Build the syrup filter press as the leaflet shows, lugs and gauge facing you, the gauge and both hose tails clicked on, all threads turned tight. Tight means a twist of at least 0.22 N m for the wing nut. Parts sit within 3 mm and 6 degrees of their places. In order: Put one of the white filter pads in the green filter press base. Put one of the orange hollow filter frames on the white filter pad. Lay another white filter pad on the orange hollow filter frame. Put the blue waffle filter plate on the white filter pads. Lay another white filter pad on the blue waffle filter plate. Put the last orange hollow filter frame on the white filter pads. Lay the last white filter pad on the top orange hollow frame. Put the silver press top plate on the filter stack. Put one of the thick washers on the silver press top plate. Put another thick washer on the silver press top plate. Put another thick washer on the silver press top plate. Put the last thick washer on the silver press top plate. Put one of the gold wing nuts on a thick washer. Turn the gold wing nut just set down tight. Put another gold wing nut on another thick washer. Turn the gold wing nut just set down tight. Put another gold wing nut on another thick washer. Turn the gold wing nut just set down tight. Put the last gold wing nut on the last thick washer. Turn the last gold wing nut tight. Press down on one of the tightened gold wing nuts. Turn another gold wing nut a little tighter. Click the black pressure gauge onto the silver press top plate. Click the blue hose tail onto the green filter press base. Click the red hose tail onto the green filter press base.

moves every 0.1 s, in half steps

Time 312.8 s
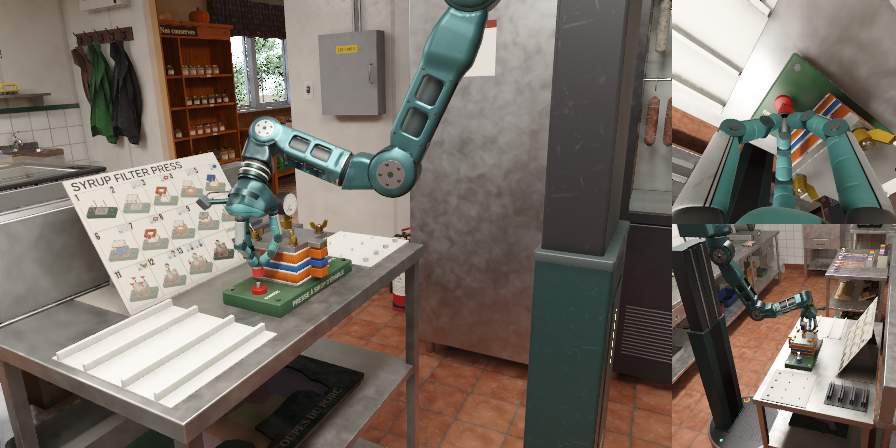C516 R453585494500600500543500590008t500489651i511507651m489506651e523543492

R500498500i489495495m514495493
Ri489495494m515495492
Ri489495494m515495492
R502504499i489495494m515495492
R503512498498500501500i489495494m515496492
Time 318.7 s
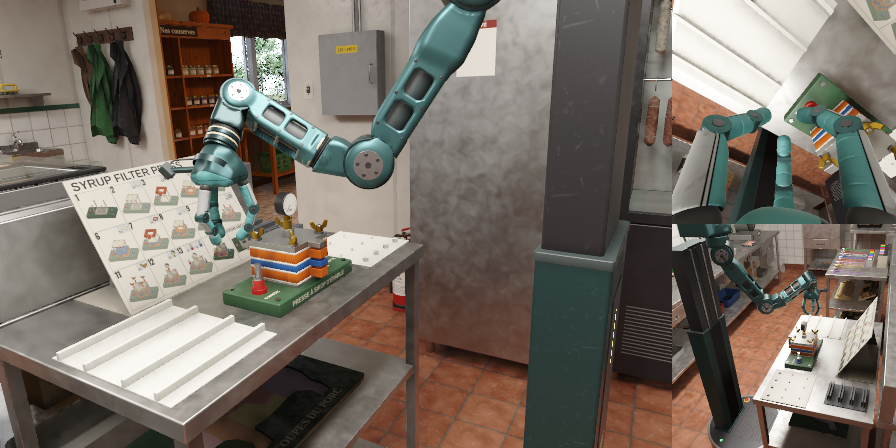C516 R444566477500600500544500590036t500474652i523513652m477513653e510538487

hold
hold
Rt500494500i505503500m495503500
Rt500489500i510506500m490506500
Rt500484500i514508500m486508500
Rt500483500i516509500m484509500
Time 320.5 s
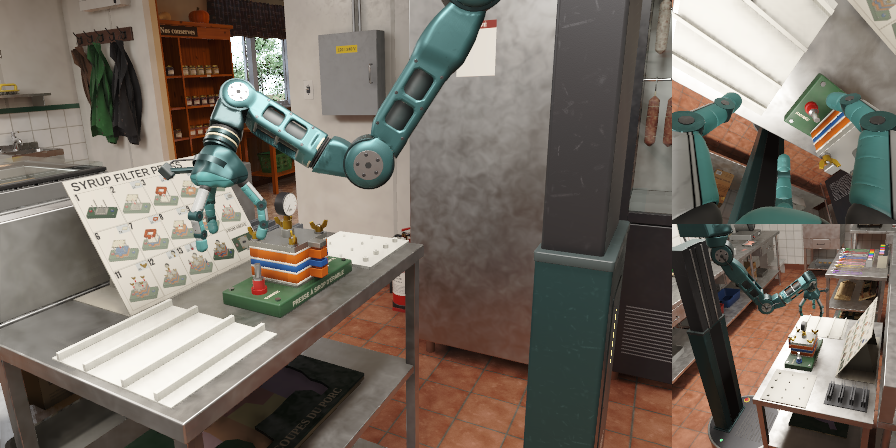C516 R444566477500600500544500590110t500437652i555532653m445532653e510538487

done
